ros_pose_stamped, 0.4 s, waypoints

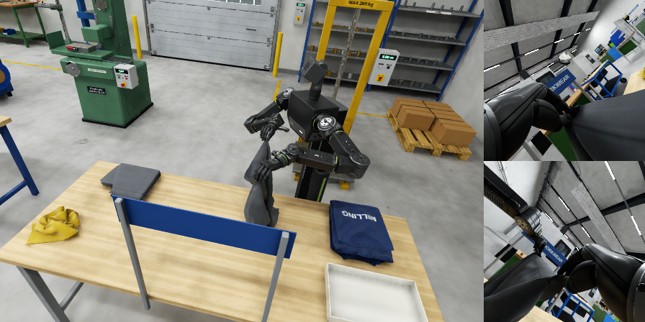R 398 150 407, 56 58 -60, 41 43 80, 0, tips 13 39 102, 17 49 106, 3 47 104, -11 43 102, -23 44 92. L 571 423 408, 62 20 -76, -73 -23 -65, 0, tips 13 -38 102, 17 -49 106, 3 -46 104, -11 -42 102, -23 -44 92. Base. Camera 1003 1236 1155, -32 -74 -58, -93 35 7
right_pose: {position: {x: 0.3978, y: 0.1497, z: 0.4075}, orientation: {x: 0.335, y: 0.828, z: 0.416, w: 0.170}}
right_gripper: {position: 0.0000}
right_thumb: {thumb_x: 0.0127, thumb_y: 0.0386, thumb_z: 0.1019}
right_index: {index_x: 0.0170, index_y: 0.0492, index_z: 0.1059}
right_middle: {middle_x: 0.0029, middle_y: 0.0471, middle_z: 0.1040}
right_ring: {ring_x: -0.0107, ring_y: 0.0430, ring_z: 0.1023}
right_little: {little_x: -0.0231, little_y: 0.0441, little_z: 0.0918}
left_pose: {position: {x: 0.5712, y: 0.4230, z: 0.4083}, orientation: {x: -0.756, y: 0.555, z: -0.204, w: 0.279}}
left_gripper: {position: 0.0000}
left_thumb: {thumb_x: 0.0129, thumb_y: -0.0382, thumb_z: 0.1023}
left_index: {index_x: 0.0172, index_y: -0.0488, index_z: 0.1057}
left_middle: {middle_x: 0.0027, middle_y: -0.0458, middle_z: 0.1040}
left_ring: {ring_x: -0.0110, ring_y: -0.0416, ring_z: 0.1022}
left_little: {little_x: -0.0232, little_y: -0.0438, little_z: 0.0920}
base: {forward: 0.0000, left: 0.0000, turn_left: 0.000}

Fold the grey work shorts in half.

right_pose: {position: {x: 0.3981, y: 0.1496, z: 0.4200}, orientation: {x: 0.335, y: 0.821, z: 0.427, w: 0.176}}
right_thumb: {thumb_x: 0.0152, thumb_y: 0.0527, thumb_z: 0.0949}
right_index: {index_x: 0.0165, index_y: 0.0354, index_z: 0.1005}
right_middle: {middle_x: 0.0033, middle_y: 0.0436, middle_z: 0.1023}
left_pose: {position: {x: 0.5709, y: 0.4240, z: 0.4190}, orientation: {x: -0.753, y: 0.553, z: -0.211, w: 0.287}}
left_thumb: {thumb_x: 0.0147, thumb_y: -0.0541, thumb_z: 0.0944}
left_index: {index_x: 0.0167, index_y: -0.0355, index_z: 0.1003}
left_middle: {middle_x: 0.0033, middle_y: -0.0430, middle_z: 0.1025}
left_ring: {ring_x: -0.0110, ring_y: -0.0415, ring_z: 0.1022}
left_little: {little_x: -0.0232, little_y: -0.0443, little_z: 0.0920}
